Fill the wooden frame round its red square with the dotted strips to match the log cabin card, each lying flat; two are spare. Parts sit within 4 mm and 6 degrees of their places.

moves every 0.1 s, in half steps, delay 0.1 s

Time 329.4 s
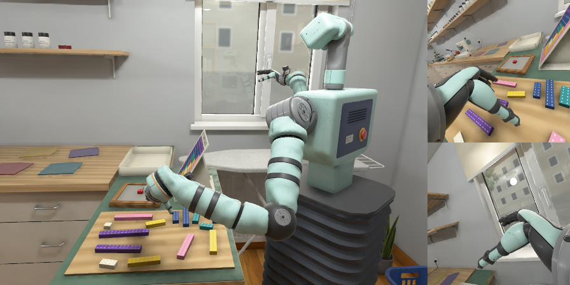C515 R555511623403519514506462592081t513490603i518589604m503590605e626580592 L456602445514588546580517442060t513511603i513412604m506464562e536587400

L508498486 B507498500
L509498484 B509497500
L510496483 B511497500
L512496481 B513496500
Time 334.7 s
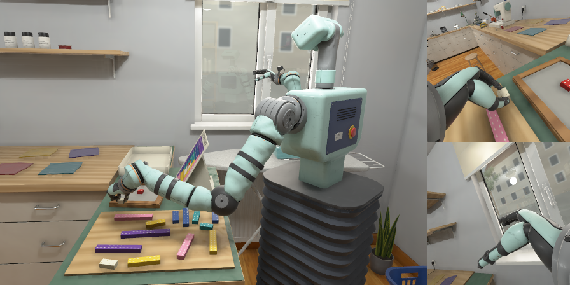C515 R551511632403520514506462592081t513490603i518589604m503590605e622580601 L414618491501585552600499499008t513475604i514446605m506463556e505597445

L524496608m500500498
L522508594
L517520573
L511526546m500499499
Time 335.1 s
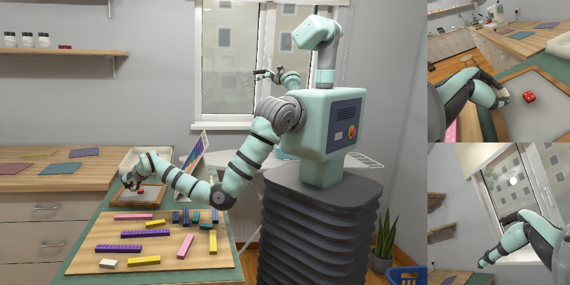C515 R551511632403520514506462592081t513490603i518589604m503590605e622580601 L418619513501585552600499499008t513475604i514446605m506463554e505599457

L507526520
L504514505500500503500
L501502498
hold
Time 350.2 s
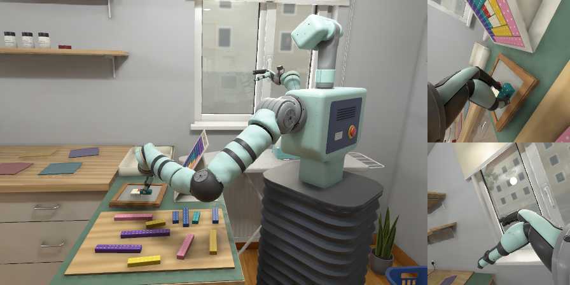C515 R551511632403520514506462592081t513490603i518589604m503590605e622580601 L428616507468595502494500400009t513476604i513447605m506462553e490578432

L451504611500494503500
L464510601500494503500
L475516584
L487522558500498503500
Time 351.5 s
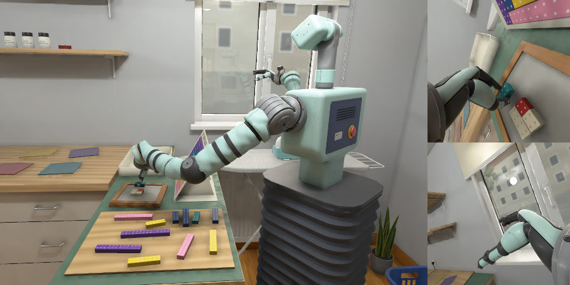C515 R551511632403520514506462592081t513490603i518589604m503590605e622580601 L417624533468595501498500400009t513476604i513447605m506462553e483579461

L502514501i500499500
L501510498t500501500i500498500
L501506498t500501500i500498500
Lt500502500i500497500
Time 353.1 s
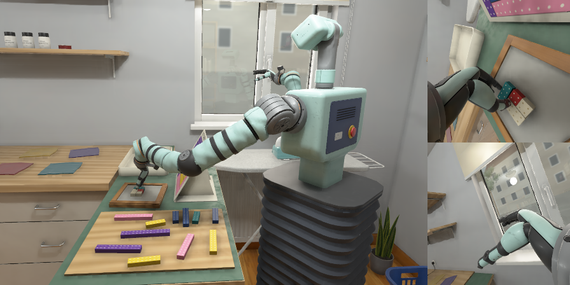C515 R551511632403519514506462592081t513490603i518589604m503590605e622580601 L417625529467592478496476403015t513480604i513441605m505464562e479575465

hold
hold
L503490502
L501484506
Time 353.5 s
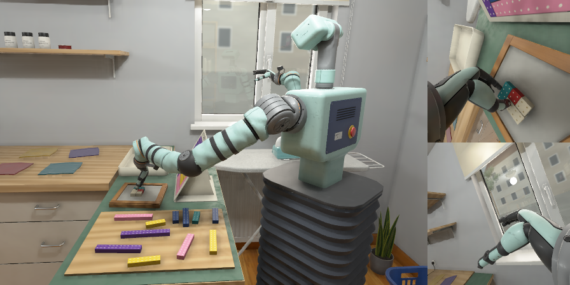C515 R551511632403520514506462592081t513490603i518589604m503590605e622580601 L417625529467592478496476403015t513480604i513441605m505464562e479575465

L502474504508500499500
L503468500516500499500
L502478497
L502490497
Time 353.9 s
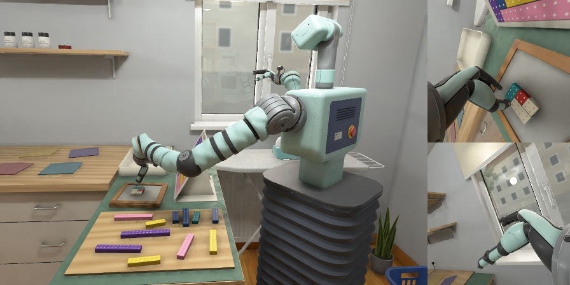C515 R551511632403519514506462592081t513490603i518589604m503590605e622580601 L417620530468593485496482402015t513480604i513441605m505464562e479574462

hold
hold
L506488489t500503500i500498500
L509480474502500501500t500508500i500492500
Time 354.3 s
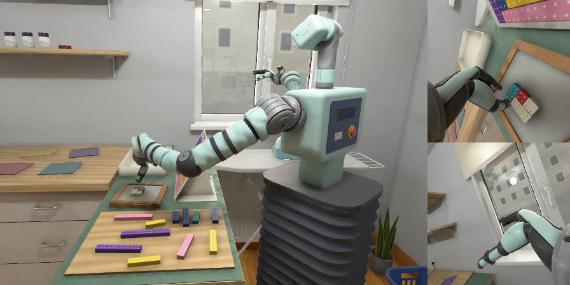C515 R551511632403520514506462592081t513490603i518589604m503590605e622580601 L417619529468593485496483402016t513481604i513440605m505464562e479574461

L519480452504500501500t500514500i500487500
L529484429t500517500i500483500
L539488414506502499500t500518500i500482500
L546492409506502499500t500517499i500485499e536506402
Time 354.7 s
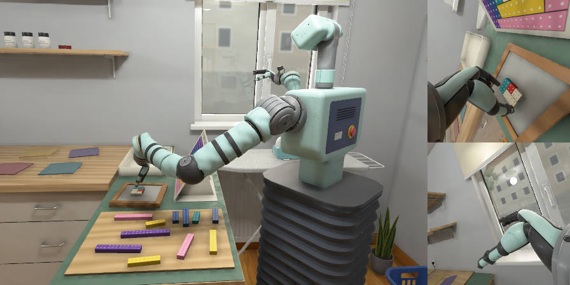C515 R551511632403519514506462592081t513490603i518589604m503590605e623580601 L423616515467594488496486401043t513498605i512421606m505464562e483575444

L553496410506500499500i500491498e545504404
L561500416506500499500e551498406
L569500422506502499500e557496411
L575502427506502499500e565496417
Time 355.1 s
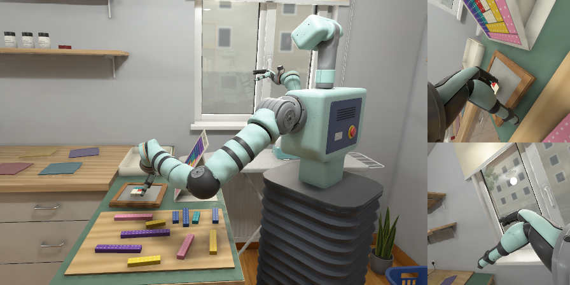C515 R551511632403519514506462592081t513490603i518589604m503590605e622580601 L436616497466594493495490401057t512509604i513416605m505464562e494575422

L582504434506500499500e572496424
L588504443505500496500e576498432
L592506451505500496500e582500441
L597508458506500499500e587500448
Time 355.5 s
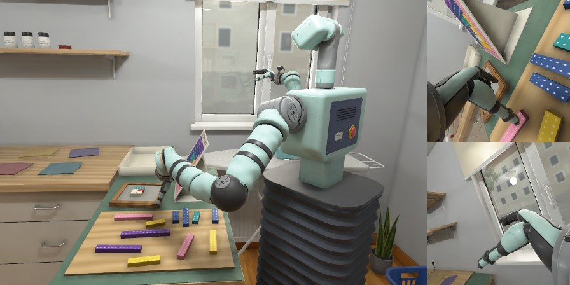C515 R551511632403519514506462592081t513490603i518589604m503590605e622580601 L454617484467594497495495400057t513509604i513416605m505464562e512575406

L600508467506502499500e593502457
L599512475506502499500
L589514482
L574516488503500500500
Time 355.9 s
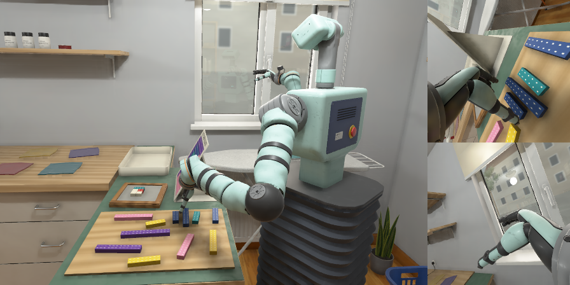C515 R551511632403519514506462592081t513490603i518589604m503590605e623580601 L475620478467594501494499400057t513509604i513416605m505464562e532575399

L549518495
L530518497
hold
L504500501
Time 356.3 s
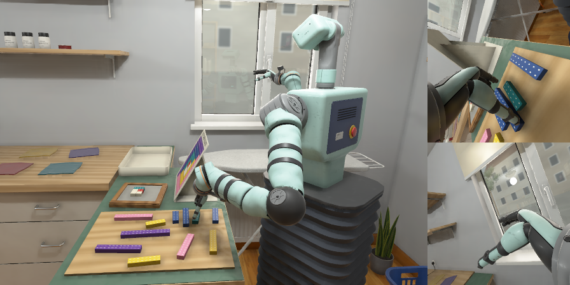C515 R551511632403519514506462592081t513490603i518589604m503590605e622580601 L482624477467594502494500400057t513509604i513416605m505464562e540576398

hold
hold
L501510498t500494501i500501500
L500522497501500498500t500492501i500503500e508514509
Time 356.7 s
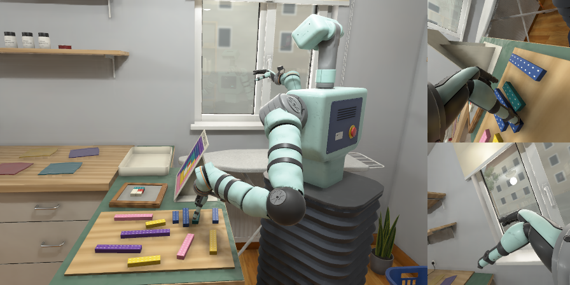C515 R551511632403519514506462592081t513490603i518589604m503590605e622580601 L483625477467594502494500400055t513508604i513417606m505464562e540577398

L500522497i500503500
L501518498t500495500i500500499
L502510501t500496500i500498499
Lt500498500i500495499
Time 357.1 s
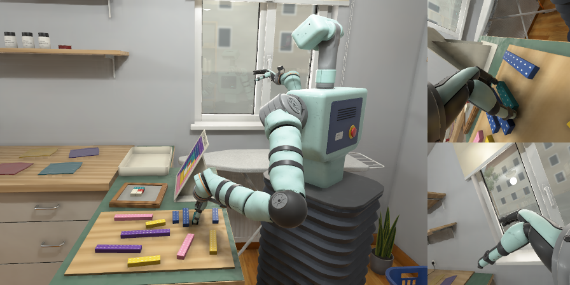C515 R551511632403519514506462592081t513490603i518589604m503590605e622580601 L482630477468595502494500400046t513501604i513422607m505464562e541579400

Lt500496501i500498500
Lt500491501i500505501m500500498
Lt501486500i501511501m500500497
hold
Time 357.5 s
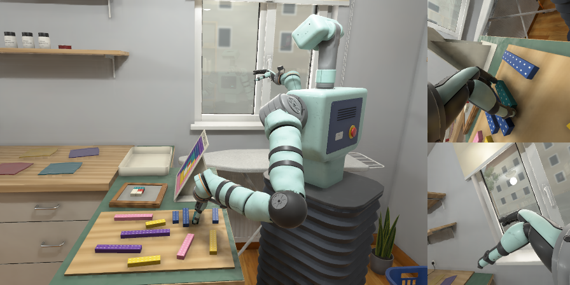C515 R551511632403519514506462592081t513490603i518589604m503590605e622580601 L482630477468595502494500400042t513497605i513421607m505464561e541579400

Lm500500497
Lt500488500i500511501
L501496498t500488500i500512501m500500497
L501494498
L493484500
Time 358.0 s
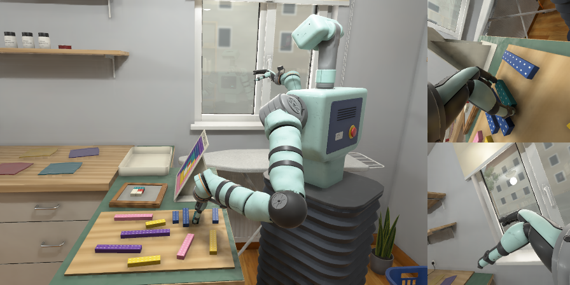C515 R551511632403519514506462592081t513490603i518589604m503590605e622580601 L482629477468595502494500400041t513496605i513421606m505463557e541579400

L482472501m500500498
L458464503
L431462505500498500500
L413466512m500499498
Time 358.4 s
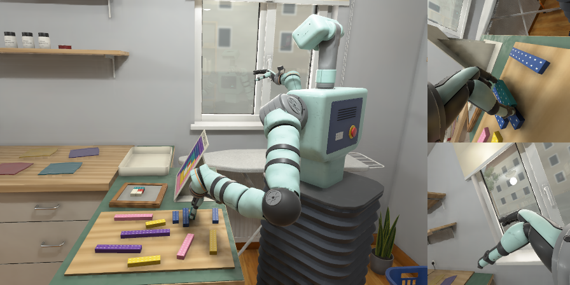C515 R552511632403519514506462592081t513490603i518589604m503590605e622580601 L475624478468595502494500400041t513496605i513422606m505463555e531576399

L403472522e414498528
L400476533500498503500e414506541
L405480543500496503500e415504549
L412484557e415506559
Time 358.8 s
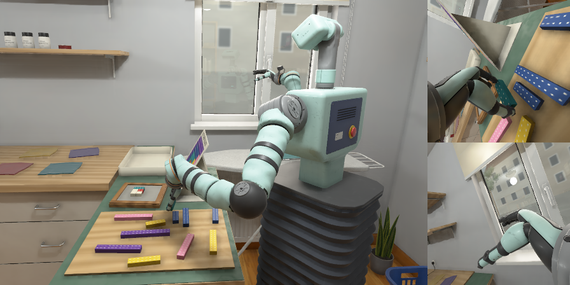C515 R551511632403520514506462592081t513490603i518589604m503590605e622580601 L454619483468595502496500400042t513496605i513422606m505462553e511576408

L421484565e421508568
L429488577499498502500e429510577
L439490587e436512585
L452496594500498503500
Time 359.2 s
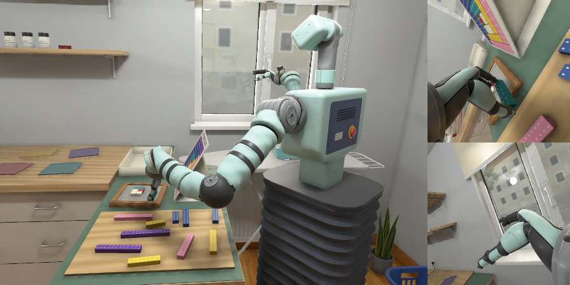C515 R551511632403520514506462592081t513490603i518589604m503590605e622580601 L436616499468595500497499400042t513496605i513422606m505462553e494577425

L462504597502496501500
L474512588
L484518571
L492522547500500503500
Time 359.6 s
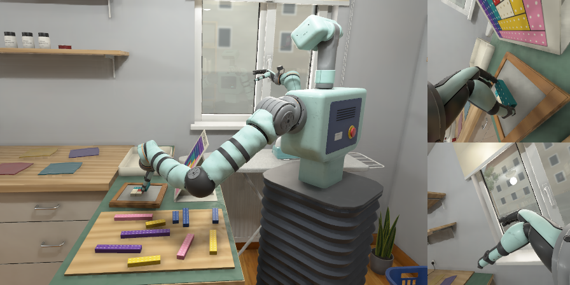C515 R551511632403520514506462592081t513490603i518589604m503590605e622580601 L427618519468595500499500400042t513496605i513422606m505462553e487580443

L501522526
L506514509
hold
L503498500
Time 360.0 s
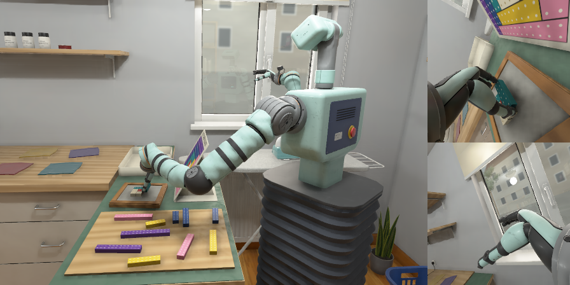C515 R551511632403520514506462592081t513490603i518589604m503590605e622580601 L426623524467595500499500400042t513496605i513422606m505462553e487582446

hold
L503500500t501491500i500509501
L501510498500498500500t500497500i500503500
L500518497499498502500t500501500i500499500
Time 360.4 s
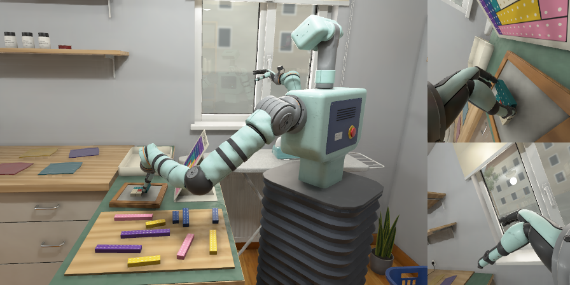C515 R551511632403520514506462592081t513490603i518589604m503590605e622580601 L426623524467594500499500400042t513496605i513421606m505462553e487582447

L500516497t500501500i500499500
L498510499t500502500i500498500
Lt500502500i500498500
L503498500t500507500i500496499m500500501
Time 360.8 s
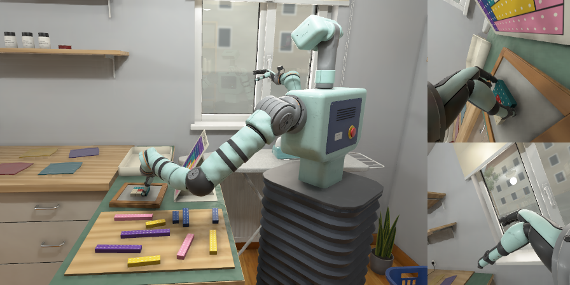C515 R551511632403520514506462592081t513490603i518589604m503590605e622580601 L426627524467594499500499400046t513498605i513419606m505462553e488583448

L503494500t500511499i500495499m500501505
L503492500i500495499m500501506
L503484500m500501506
L501474498t500502499i500497499m500500504
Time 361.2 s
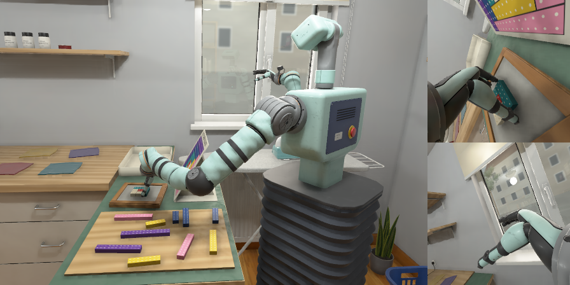C515 R551511632403520514506462592081t513490603i518589604m503590605e622580601 L426626524467594499500499400058t513509604i513414605m505464559e488583447

L501468498m500500503
L503468500
L503478500t500501500
hold
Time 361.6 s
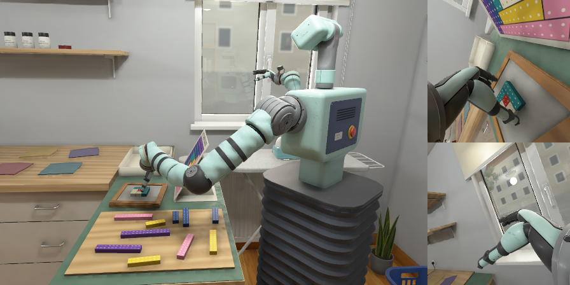C515 R551511632403519514506462592081t513490603i518589604m503590605e622580601 L426620523467594499500499400060t513510603i513411604m505464562e486581446

hold
L503496500
L501494498500498500500
L497486490500494497500t500495502i500505502
L494480481500488493500t500498500i500501500e499496494
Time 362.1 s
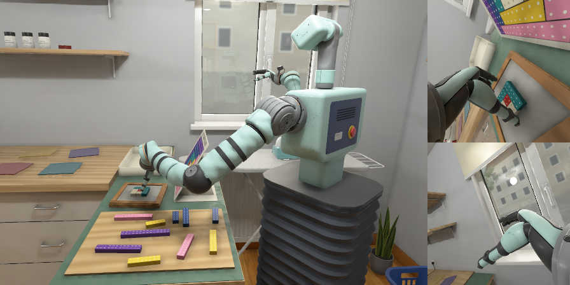C515 R551511632403520514506462592081t513490603i518589604m503590605e622580601 L426620523467594499501499400061t513510603i513411604m505464562e486580445

L488480466501474488500t500495501i500505501
L482482451502460484500t500501500i500498500
L481486438506452479500t500502500
L483490432508446479500
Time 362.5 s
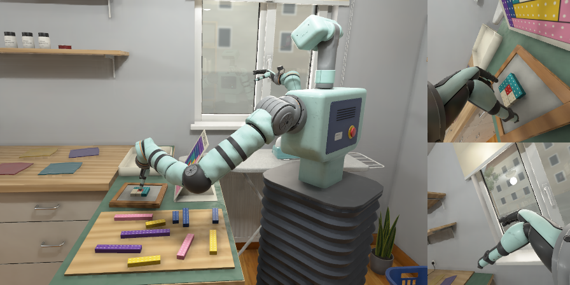C515 R551511632403519514506462592081t513490603i518589604m503590605e622580601 L422616514478597494524500403056t513507604i513414605m505464562e486578440

L487494430510444480500
L495496431511444478500
L502498434514442481500e526506462
L508500436518442483500e534512461
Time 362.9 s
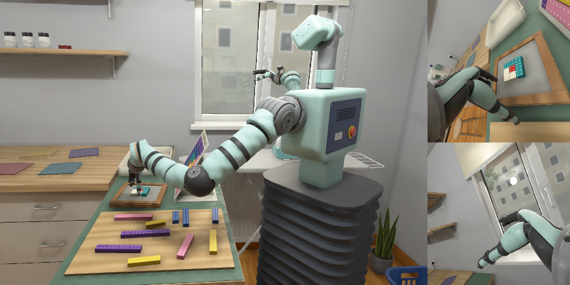C515 R551511632403519514506462592081t513490603i518589604m503590605e622580601 L420616499497600498563500422059t513509604i513413604m505464562e490578431

L517500435519444484500e540512457
L523500437521444486500
L530502440521444488500
L536504442522444491500
